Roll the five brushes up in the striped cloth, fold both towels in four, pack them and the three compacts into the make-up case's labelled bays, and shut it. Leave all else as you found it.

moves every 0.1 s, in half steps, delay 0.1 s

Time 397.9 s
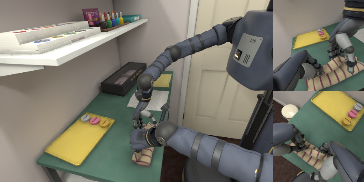C530 R506622376549580464417555511066t515507624i521587625m504587625r487588622l472590609e547560459 L499624359512591539596500471000t514461626i521449626m504450626r487453621l473451610e579570282

R504496510
R506496511500500503500
R507496510
R507496510501500501500
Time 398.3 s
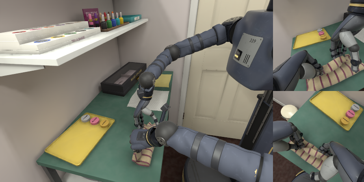C530 R508621378547581465416554511066t515507624i521587625m504587625r487588622l472590609e547560462 L499624358512591539596500471000t514461626i521449626m504450626r487453621l473451610e579570282

R507496510501500501500
R507496510
hold
hold
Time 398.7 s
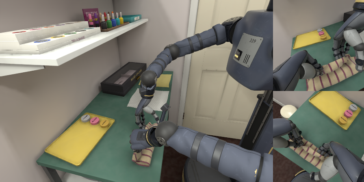C530 R509621381547581465416553512066t515507624i521587625m504587625r487588622l472590609e547560465 L499624358512591539596500471000t514461626i521449626m504450626r487453621l473451610e579570282

R500498500
hold
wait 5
R499506501500502503500t500510500i500492500m500492500r500492500l500493500
R499510504t500514500i500488500m500488500r500488500l500489500e499496504
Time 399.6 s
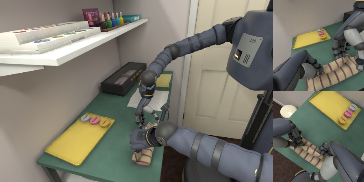C530 R509620381547581465416553512066t515507624i521587625m504587625r487588622l472590609e547560465 L499624359512591539596500471000t514461626i521449626m504450626r487453621l473451610e579570282

R499510504500500503500i500488500m500488500r500488500l500490500e499498504
R499508504501500504500t500511500i500488500m500488500r500488500l500490500 Le497494497
R500512503t500502500i500499500m499500500r500494500l500494500
R500510503501502501500t500503500i500497500m500499500r500494500l500493500
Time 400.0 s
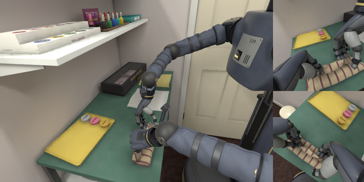C530 R508623381544583465415551512039t515520624i521574626m504574625r487575622l472577610e547560466 L499624359512591539596500471000t514461626i521449626m504450626r487453621l473451610e578569282

R499508504500502503500t499500500i500496500m500496500l500499500
R499506507t500503500m500495500r500497500l500497500
R500504508500500503500t500503500i500496500m500495500
R500504508501500504500t500501500m500499500r500497500l500495500
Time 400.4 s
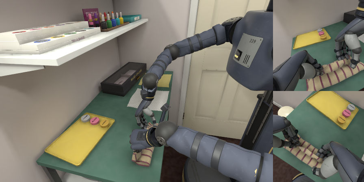C530 R508625382543583465414549513032t515522624i521569626m504570625r487569622l472572610e548560467 L499624358512591539596500471000t514461626i521449626m504450626r487453621l473451610e578569282

R500504508t501509498i500494498m500497499r500495500l500494500
R500504508501502501500t500502500i500499500m500499500r500501500l500500499
R500502508501502501500t500504499i500497499m500498499r500496500l500496500
R500500508501500504500t500507498i500496499m500497499l500497500
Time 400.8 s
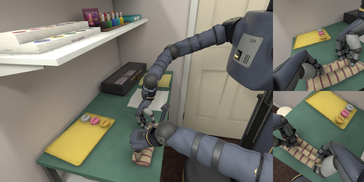C530 R508625384541585466413548514022t516529623i521565625m504567625r487565622l472566609e548561468 L499624359512591539596500471000t514461626i521449626m504450626r487453621l473451610e578569282

R501498507t499498500i500502500m500501500r500502500l500502500
R501498507500500503500t500497501m500501501
R504498507500502503500m500502501
R504498507
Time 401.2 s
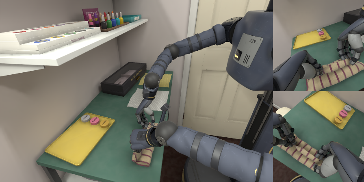C530 R508625386538586466412545515024t515528624i521566625m504567625r487567622l472569609e549561471 L499624359512591539596500471000t514461626i521449626m504450626r487453621l473451610e578569282

R506496506503500503500
R506494503
R507494501500500503500
R506494500500502503500
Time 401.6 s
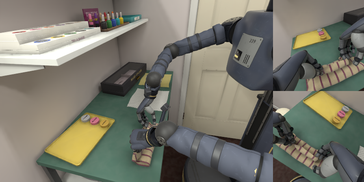C530 R509625387537587467411543516026t515526624i521567625m504567625r487568622l472569609e549560472 L499624359512591539596500471000t514461626i521449626m504450626r487453621l473451610e578569282

hold
hold
hold
R503500500
R500500500
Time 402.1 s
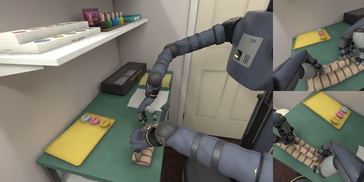C530 R510624387535587467411542517026t515526624i521567625m504567625r487568622l472569609e549560472 L499624359512591539596500471000t514461626i521449626m504450626r487453621l473451610e578569282

R496498499501500501500
R492494497
R490494496503500503500
R490496496503500503500
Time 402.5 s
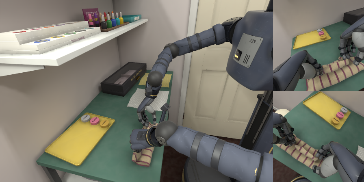C530 R509623387535588467411542517026t515526624i521567625m504567625r487568622l472569609e548560471 L499624359512591539596500471000t514461626i521449626m504450626r487453621l473451610e578569282

R493498493503500503500
R496500490503502503500
R497500489503502503500
R499500487503500503500
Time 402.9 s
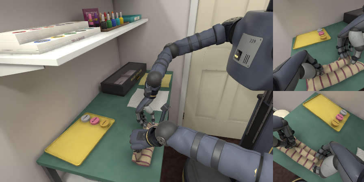C530 R507623385533589469410540518026t515526624i521567625m504567625r487568622l472569609e548559469 L499624359512591539596500471000t514461626i521449626m504450626r487453621l473451610e578569282

R499500487503500503500
R497502489501502504500
R501504490501502504500
R506506491503500503500
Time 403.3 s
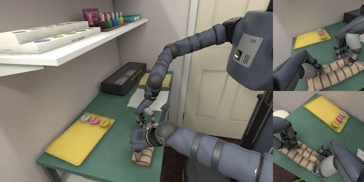C530 R506623383531590470409537519026t515526624i521567625m504567625r487568622l472569609e547559466 L499624358512591539596500471000t514461626i521449626m504450626r487453621l473451610e578569282

R507506493503500503500
R508506494503500503500
R511504494503500503500
R511502497503502503500
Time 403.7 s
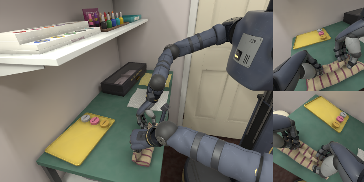C530 R508625381528592472408534520026t515526624i521567625m504567625r487568622l472569609e547559464 L499624359512591539596500471000t514461626i521449626m504450626r487453621l473451610e578569282

R508500497
hold
hold
hold
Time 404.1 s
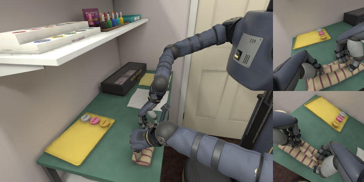C530 R509625380527592473408533522026t515526624i521567625m504567625r487568622l472569609e547560463 L499624359512591539596500471000t514461626i521449626m504450626r487453621l473451610e578569282

R500500500500500506500t500504500i500496500m500495500r500494500l500495500e497492500
R501502499501502510500
R503502500501502513500t500504500m500495500r500494500l500495500
R503502500503502514500t500503500i500496500m500495500r500494500l500495500
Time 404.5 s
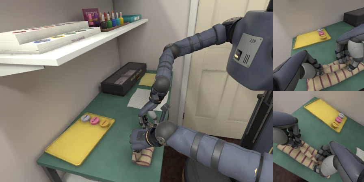C530 R509625380521594473407528523018t515530624i521564625m504563625r487562622l472565609e547559464 L499624359512591539596500471000t514461626i521449626m504450626r487453621l473451610e578569282

R501502501503504514500t500503500m500495500r500494500l500495500
R501502499501504513500t500503500i500496500m500495500r500494500l500495500
R501502499501502513500t500503500i500496500m500495500r500494500l501495500
R503504500501502513500t499503500i500496500m500495500r500494500l501495500
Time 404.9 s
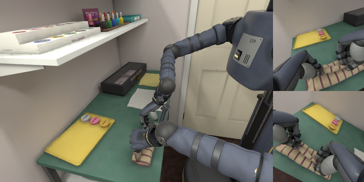C530 R509626380512596474405519525011t516533624i521560625m504557625r487556622l472559609e547559464 L499624359512591539596500471000t514461626i521449626m504450626r487453621l473451610e578569282

R503504500501502513500t499504500i500496500m500495500r500494500l500495500
R503502500503502511500i500496500m500495500r500494499l500495500
R501500499501502507500t500504500i500496500m500494500l500495500
Rt500504500i500496500m500494499r500497500l500495500
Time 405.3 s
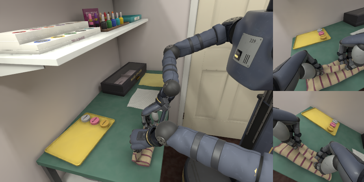C530 R509626380504597476404510526001t515537624i521555625m504551626r487549622l472553609e547560463 L499624359512591539596500471000t514461626i521449626m504450626r487453621l473451610e578569282

Rt500504500i500495500
Rt500505500i500495500m500497500
Rt500506500i500495499
Rt500507499i500495498
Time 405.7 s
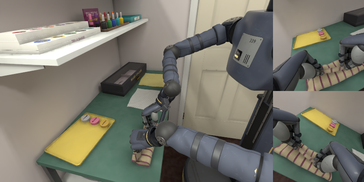C530 R509626380503597476404510527000t515538625i522552626m504548626r487547622l472549609e547560463 L499624359512591539596500471000t514461626i521449626m504450626r487453621l473451610e578569282

Ri499496499m501497498
Rt501514495i499492497m501495497
Rt502521492i498488496m501493496
Rt502523490i498487495
hold
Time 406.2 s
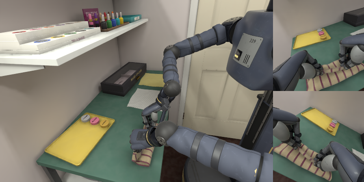C530 R509626380503597476404510527000t515540625i522551626m504548626r487547622l472549609e547560463 L499624359512591539596500471000t514461626i521449626m504450626r487453621l473451610e578569282

Ri498487495
Rm501493496
hold
hold
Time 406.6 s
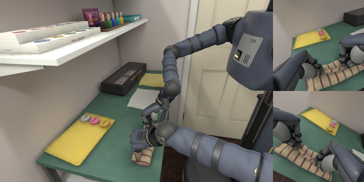C530 R509626380503597476404510527000t514541625i520550626m504547626r487547622l472549609e547560463 L499624359512591539596500471000t514461626i521449626m504450626r487453621l473451610e578569282

hold
R504500501499500501500 L506502497503496511500
R508500500496500504500 L513504496506490520500
R510500499494500503500 L517504494507490521500
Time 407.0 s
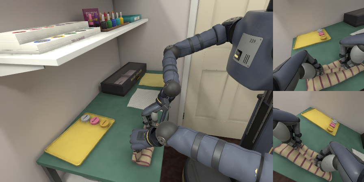C530 R509626380503597475404510527000t514542625i520550626m505547626r487547622l472549609e548561463 L499624359509591540596503472000t514461626i521449626m504450626r487453621l473451610e579569281

R508500497494500503500 L517502494507490521500
R506500500494500503500 L516506496506490523500
R506500500494500503500 L516506496506490523500
R508500500496502504500 L516506496504490521500
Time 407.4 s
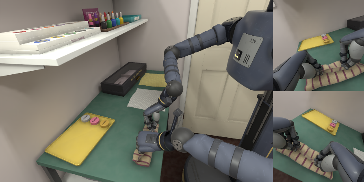C530 R511626379501596471404509527000t514542624i520550626m505548626r487547622l472549609e548562465 L502625358491589544596520480000t514460626i521449626m504450626r487453621l473451610e589573278

R511502497499502504500 L516508496504490521500
R511502497501502504500 L514508497504492521500
R510502496501500504500e497498492 L514508497503492520500
R510504496501500504500 L514508497503492520500
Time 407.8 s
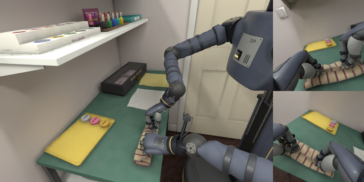C530 R513627379498595470404506528000t514542624i520550626m505548626r487547622l472549609e549563465 L505626357474585546593535487000t514461626i521449626m504450626r487453621l473451610e600581280

R508502497501502504500 L513510496502492518500
L508506497501494513500
R503500500
hold
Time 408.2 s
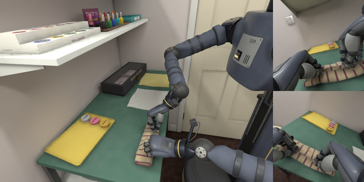C530 R514627378495596471404503528000t514542624i520550626m505548626r487547622l472549609e549563464 L507628356461580546588547493000t514461626i521449626m504450626r487453621l473451610e611590286

hold
hold
hold
hold
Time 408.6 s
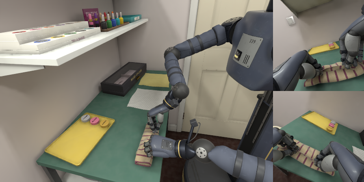C530 R514627378495596471404503528000t514542624i520550626m505548626r487547622l472549609e549563464 L507628356461580546588547493000t514461626i521449626m504450626r487453621l473451610e611590286

R507500499t503518493i500490496m500496497r500502500l500502500 L506502500t503475491i499512495m501506497r500498501l499499500
R514498497t502503498i501503500m499508500r500507500l498508501 L513506501t501492496i500499499m500494499r499488502l498491501
R514498497t501484500i501517501m499519501r498526502l497522501 L514506500t501513499i500483501m500483500r499478502l498478501
R511498497t500476500i500525500m499529502r499528501l500526500 L511502500t500521498i500475500m500472501r500475501l500476500
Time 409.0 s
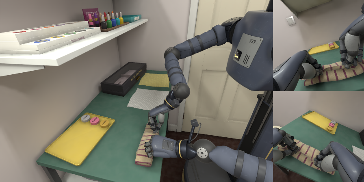C530 R515627378495596471404503529000t515541625i521550625m505549626r487549622l472551609e549564463 L508628356461580546588547493000t515461626i522449626m504449626r487450622l472449610e613591286

R514500494t500475500i499523499m500522500r500519500 L513502499t501526499i499476499m500479500r501484499
R518500493t500486500r502508498 L518504496t500515499i499487499m500488499r501492498l501492499
R521498493i500505499m500503498r502505498l502504499 L520502494r500495499l501494499
R520494494r501503499 L518500496
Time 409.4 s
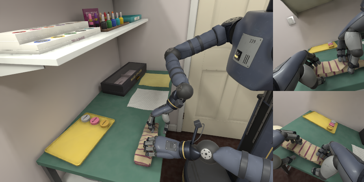C530 R519627377495596471404503528043t515517624i521575626m504576626r487574622l472577609e549565463 L511629356461580546588547493044t515482624i521424625m504424626r487427622l472425610e616591286

R511490497t500501500 L513494499
R506486500 L506490500r500499500
R501484501e494486503 L501488501
R499484504 L500488503499500499500
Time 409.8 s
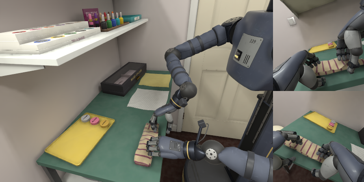C530 R522625376495596471404503528044t515517624i521576625m504576625r488577621l473579609e549564462 L514628355461580546588547493045t515483624i520423625m504423626r487423622l472421609e618590285

R497484506500498497500 L497484503499502493500
R497484506497498494500 L494484503496506487500
R496486507494498492500 L492486503496508484500
R492490509494496492500 L492488503494508483500
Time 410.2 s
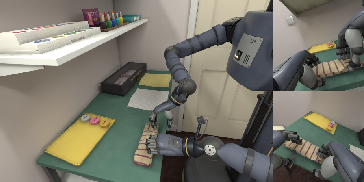C530 R521621377498595470404506527044t515517624i521576625m504576625r488577621l473579609e548562465 L513625356467583545590541489045t515483624i520423625m504423626r487423622l472421609e611584280

R487492513497496492500 L489488503494508483500
R485492513497498492500 L486488503494506483500e442452479
R485492513496498493500 L483488503496506482500e443456486
R486492511494496492500 L482488502496506482500
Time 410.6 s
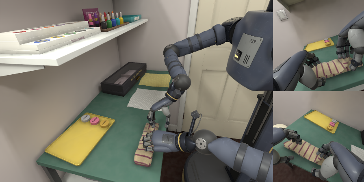C530 R519620379503594467404512525044t515517624i521576625m504576625r488577621l473579609e548560468 L511623356479588543594531484045t515483624i520423625m504423626r487423622l472421609e602576276

R486492511496496490500 L483488503494508483500
R485492513497498492500 L483488503496508484500
R485492513496498493500 L482488504496508484500
R486494511496498493500 L483488503496506484500
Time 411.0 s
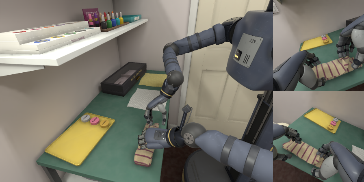C530 R516618381510593465404519523044t515517624i521576625m504576625r488577621l473579609e548559472 L508621357492591541596518478045t515483624i520423625m504423626r487423622l472421609e592570275

R490496507 L490492504496504490500
R499498501499498499500
hold
hold
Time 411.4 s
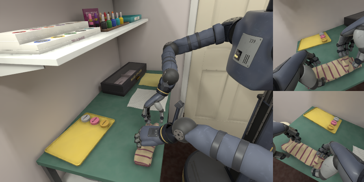C530 R514617383514592463405523521044t515517624i521576625m504576625r488577621l473579609e549558474 L506619357500592538596510475045t515483624i520423625m504423626r487423622l472421609e587568277

R494502500504488499500 L496500499501500499500t500504500i501496500m500496500r500496500l500496500
R490506499508476497500e493482496 L490502499501502496500t500512500i501487500m500487500r500487500l501490500
R487506499508472497500e491480492 L487502499500502494500t500520500i500481500m500481500r501483500l500484497
R489506497508472497500 L489502497500502494500t500519501i500480500m500480500r501483499l500485496
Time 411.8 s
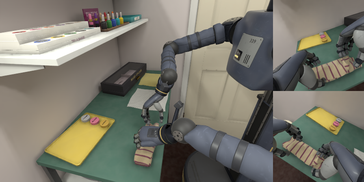C530 R513618383519593468403524511044t515517624i521576625m504576625r488577621l473579609e547556474 L505620357502592539596508474059t515490624i521416626m504415626r487415622l473413609e585568277

R492506497508470497500 L492502497500502494500t500514500r500487499
R492506497508470497500 L490502499500502494500r500492500l500495498
R490506499508472497500 L490502499500502494500l500497498
R490506499510472496500 L490502499500502494500
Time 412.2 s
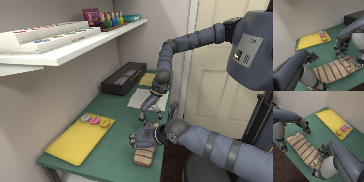C530 R512619383527594479404526491044t515517624i521576625m504576625r488577621l473579609e546554471 L503620356507592539596504473093t515507625i521399625m504399626r488399622l472401605e583568279

R490506496510472496500 L489500497500502494500e484492504
R490506496510472499500 L490500499501502496500
R492508497510472499500 L493500499500502497500
R492508497508470497500
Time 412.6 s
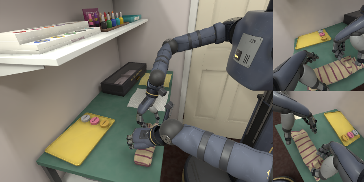C530 R510621382532594491407529476044t515517624i521576625m504576625r488577621l473579609e546553468 L501620356510591539596501471093t515507624i521399625m504399626r488399622l473402606e581567279

R490508499508470497500 L500500500500500500500
R492506497508474497500e497492477
R494510500504484499500e497494486
R496512501e499502493
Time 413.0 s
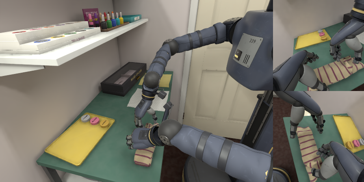C530 R508623383535594504415533459044t515517624i521576625m504576625r488577621l473579609e545552463 L501620356511591539596501471093t515507624i521399625m504399626r488399622l473402606e580567280

R496516507
R497514506
R504510507
R510504507
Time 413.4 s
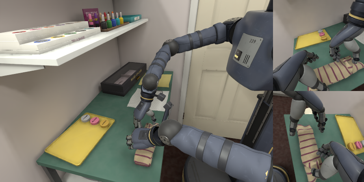C530 R507626383535594505416534457044t515517624i521576625m504576625r488577621l473579609e545553462 L501620356511591539596501471093t515507624i521399625m504399626r488399622l473402606e581567279

R513504507
R513502507
R514500508
R514498508
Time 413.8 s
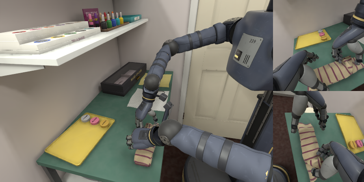C530 R510626385535594505416533457044t515517624i521576625m504576625r488577621l473579609e545553465 L501620356511591539596501471093t515507624i521399625m504399626r488399622l473402606e581567279

R517496508
R516494510
R517492511
R520490511501500499500
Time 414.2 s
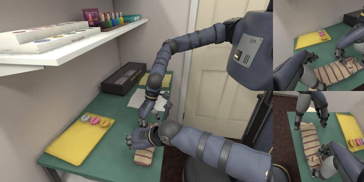C530 R513626386534594505416533457044t515517624i521576625m504576625r488577621l473579609e546553468 L501620356511591539596501471093t515507624i521399625m504399626r488399622l473402606e581567279

R521490513
R520490511
hold
R504498501
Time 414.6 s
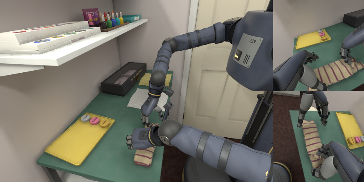C530 R517624389535594505416534457044t515517624i521576625m504576625r488577621l473579609e546552472 L501620356511591539596501471093t515507624i521399625m504399626r488399622l473402606e581567279

hold
hold
R510498507
R520498514
R524498515
